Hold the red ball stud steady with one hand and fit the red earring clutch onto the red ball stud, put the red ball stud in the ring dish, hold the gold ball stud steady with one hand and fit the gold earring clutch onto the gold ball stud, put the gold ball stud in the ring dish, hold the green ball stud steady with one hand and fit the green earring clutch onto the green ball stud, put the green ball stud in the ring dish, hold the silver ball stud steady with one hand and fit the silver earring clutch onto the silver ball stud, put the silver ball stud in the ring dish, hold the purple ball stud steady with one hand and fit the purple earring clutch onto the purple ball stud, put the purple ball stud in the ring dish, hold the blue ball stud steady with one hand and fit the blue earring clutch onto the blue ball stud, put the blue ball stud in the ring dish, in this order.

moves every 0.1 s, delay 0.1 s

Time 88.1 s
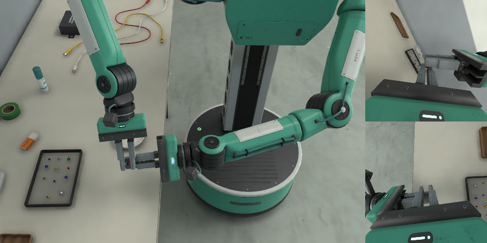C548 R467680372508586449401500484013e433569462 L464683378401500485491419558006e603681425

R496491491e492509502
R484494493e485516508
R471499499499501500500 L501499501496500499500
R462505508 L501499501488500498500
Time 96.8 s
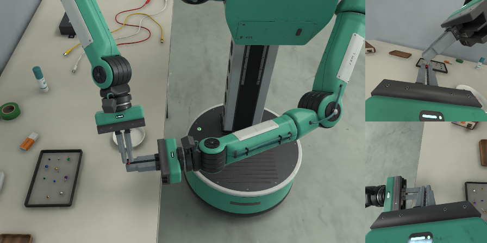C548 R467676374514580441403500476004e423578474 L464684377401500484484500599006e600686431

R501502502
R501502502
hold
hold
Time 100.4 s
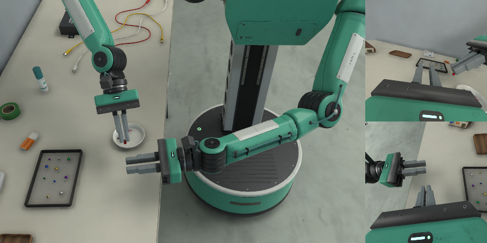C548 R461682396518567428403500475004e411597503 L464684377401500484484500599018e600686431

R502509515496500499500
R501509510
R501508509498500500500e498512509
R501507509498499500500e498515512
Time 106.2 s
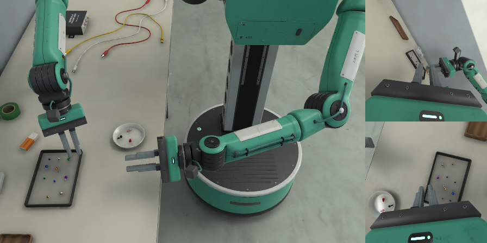C548 R423693391517592465411499455012e408622504 L464683378401500484490422561018e603682427

R466515483511496506500
R479518491506498504500 L501498502500501500500
R492517498
R499511501
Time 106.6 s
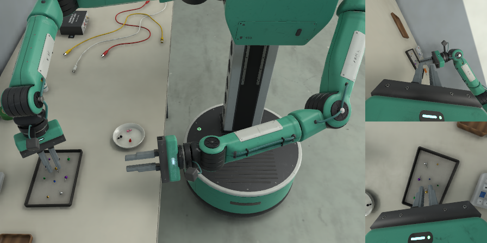C548 R411699385513597479414501450012e409628488 L464683378401500485491419558018e603682426

hold
hold
hold
hold
R501498502
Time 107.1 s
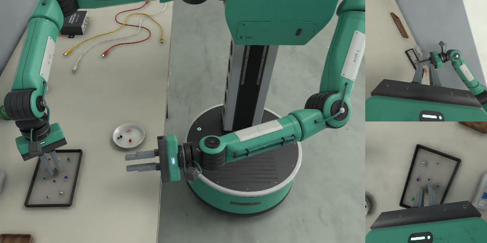C548 R411701385512597479414500450012e409629487 L464683378401500485491419558018e603682426

R501499504
R501501505
R501501506500501500500
R502502504
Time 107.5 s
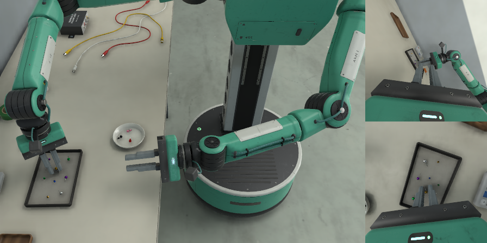C548 R411702387512597479413500450012e409628488 L464683378401500485491419558018e603682426

R502503502
R502503501
R501502501
R501501501
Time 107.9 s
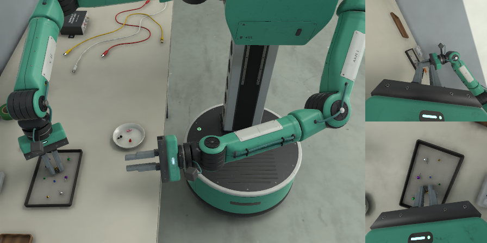C548 R411704387512597479413500451012e409628489 L464683378401500485491419558018e603682426

R501501501
R501501501
R501502501
R501499501
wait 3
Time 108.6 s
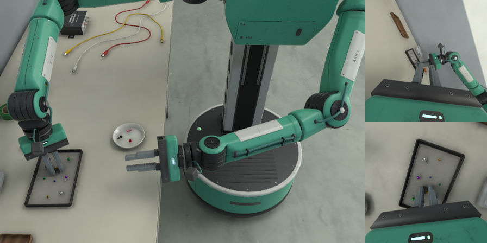C548 R411704387512597479413500451012e409629489 L464683378401500485491419558018e603682426

hold
hold
R501498501
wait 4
R500497501
hold
hold
R501498501500500500488
hold
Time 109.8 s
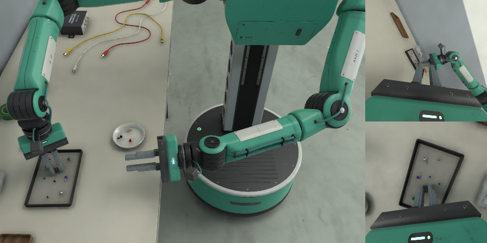C548 R411704387512597479413500451012e409628489 L464683378401500485491419558018e603682426

R501498501498501500500
R501497501491507498500
R500495501484514496500
R499495501480518495500
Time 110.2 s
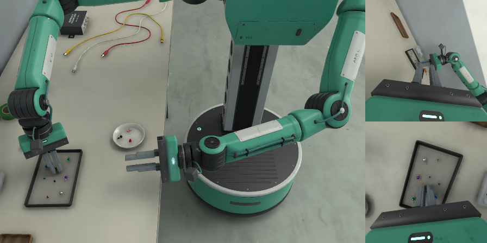C548 R411703387512595470410498457006e408626495 L464683378401500485491419558018e603682426

R499497501479519495500
R499498501480519495500
R500497502480518495500
R501497502483515496500
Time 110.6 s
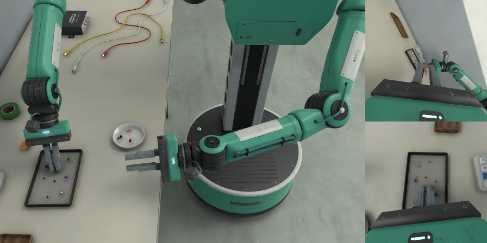C548 R410702387506581441401496485006e408620505 L464683378401500485491419558018e603682426

R501498502486511497500
R500499501489510497500
R501499501491508497500
hold
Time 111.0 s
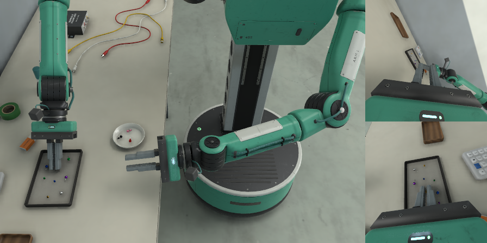C548 R410702387499569428400498501006e408619508 L464683378401500485491419558018e603682426

R502498501498501500500
hold
hold
R501499501500501500514
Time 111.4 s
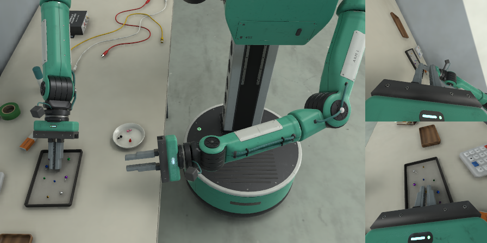C548 R410702387497565424400500504006e408619509 L464683378401500485491419558018e603682426

R501499501500501500507
hold
hold
hold
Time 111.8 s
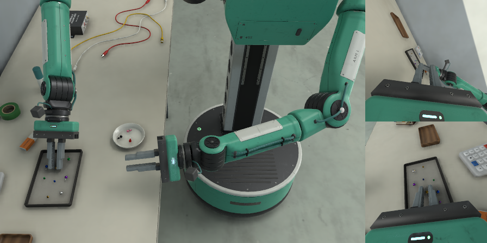C548 R410702387496566425400500505013e408619509 L464683378401500485491419558018e603682426

R501499500505498501500
R501499499511496501500
R502500498515495501500
R502499497517495501500
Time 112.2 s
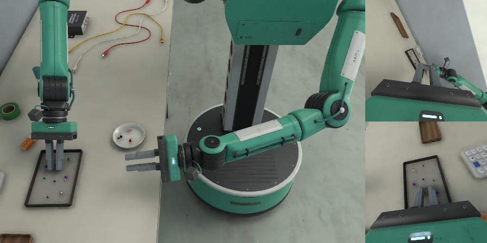C548 R410702387498573432400499501013e408619507 L464683378401500485491419558018e603682426

R501500497521493501500
R502501497525491502500
R503503496528491502500
R503503497525492502500
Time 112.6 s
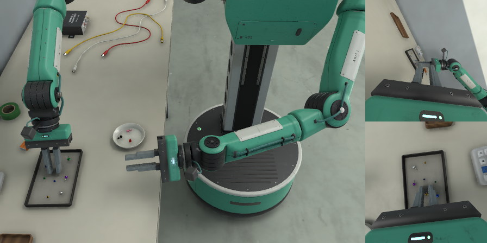C548 R411703385503591459401499489013e408624498 L464683378401500485491419558018e603682426

R502501499514495501500
R501499501505499501500
R500498502
hold
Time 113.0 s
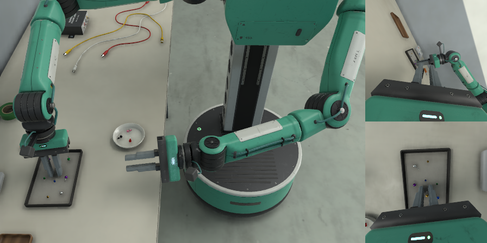C548 R411704385504597476401500484013e409630488 L464683378401500485491419558018e603682426

hold
hold
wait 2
R500499501
hold
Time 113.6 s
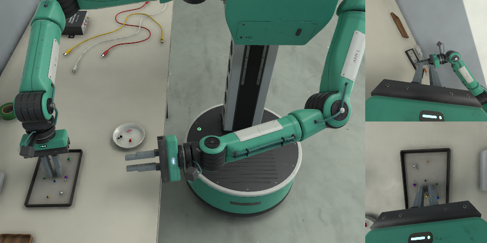C548 R411704385504597476401500484013e409630488 L464683378401500485491419558018e603682426

hold
hold
R501498502
hold
R501498502
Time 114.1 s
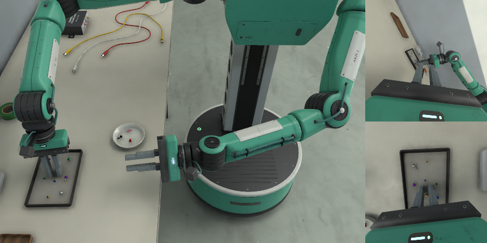C548 R411704385504597476401500484013e409630488 L464683378401500485491419558018e603682426

R502498501500500500487
hold
hold
hold
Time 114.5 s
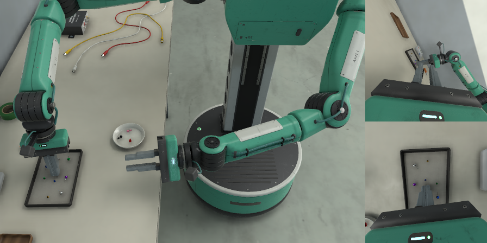C548 R411704385504597476401500484000e409630488 L464683378401500485491419558018e603682426

R501496501
R502485500
R507473499499500500500
R522468493496500499500
R537468487492500499500
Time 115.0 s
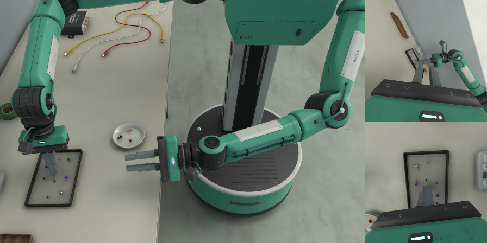C548 R412698385504597476401500484000e409629489 L464683378401500485491419558018e603682426

R546473483489500498500
R549477482488500498500
R550479482487500498500e500499493
R551479482488500498500
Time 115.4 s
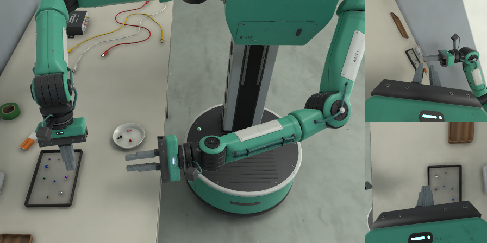C548 R429687378506593463401500484000e409628489 L464683378401500485491419558018e603682426

R551480482490500498500
R549482483493500498500
R538485486
R526490492499500500500
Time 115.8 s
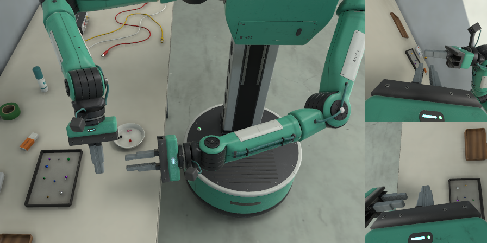C548 R450679370508586450401500484000e410629483 L464683378401500485491419558018e603682426

R513494497
hold
hold
hold
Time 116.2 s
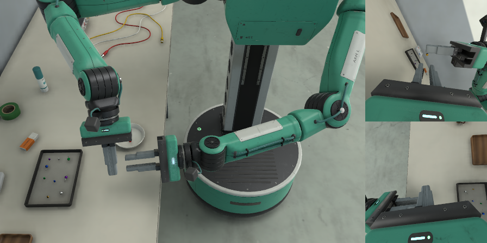C548 R457677368508586449401500485000e411631478 L464683378401500485491419558018e603682426

hold
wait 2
R509499504
R517500507
R522500508
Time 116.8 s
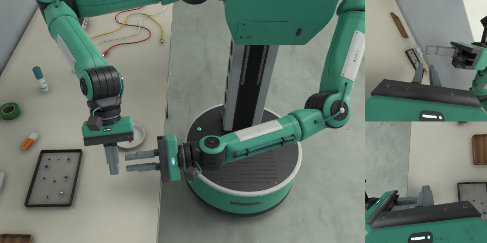C548 R459677369508586449401500484000e411631478 L464683378401500485491419558018e603682426

R521500507
R514500505
R507501505
R502501505
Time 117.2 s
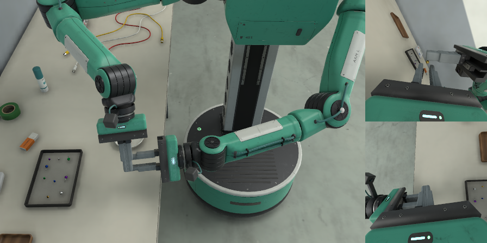C548 R466678371508586449401500484000e412632476 L464683378401500485491419558018e603682426

R500501504
hold
hold
hold
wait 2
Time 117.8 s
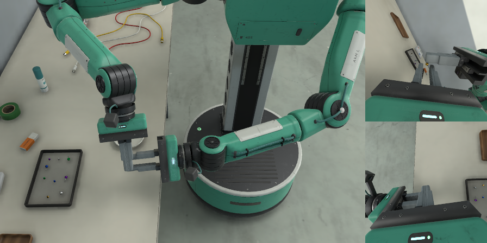C548 R466679372508586449401500484000e411632477 L464683378401500485491419558018e603682426

hold
hold
R502498501
hold
hold
R501499501
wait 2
R500500502
R499501504
R499501504
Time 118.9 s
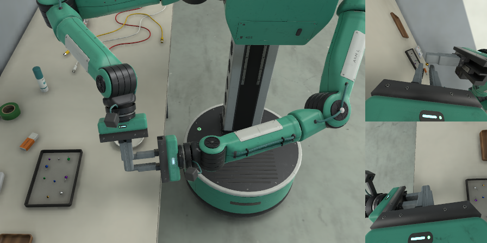C548 R466679372508586449401500484000e411632477 L464683378401500485491419558018e603682426

R500500503
hold
hold
R501499501 L501499501500500500482
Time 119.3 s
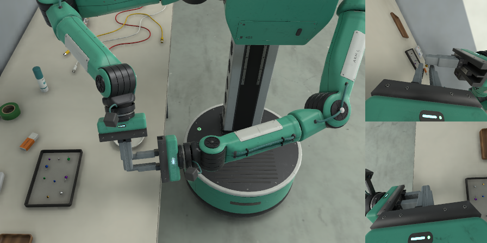C548 R465679373508586449401500484000e411631478 L464683378401500485491419558018e603682426

hold
hold
hold
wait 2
R501499501500500500514
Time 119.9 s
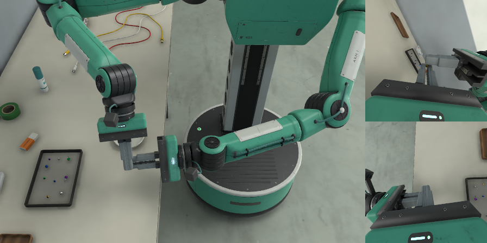C548 R465679373508586449401500484000e411631478 L464683378401500485491419558006e603682426

R501499501500500500513
hold
hold
R501496498
R502492494
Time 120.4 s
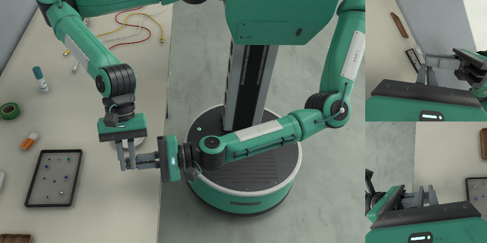C548 R465680373508586449401500484013e411631478 L464683378401500485491419558006e603682426

R496491491
R484493490
R470498491 L501498501496500500500
R458504494499501500500 L501498501488500498500
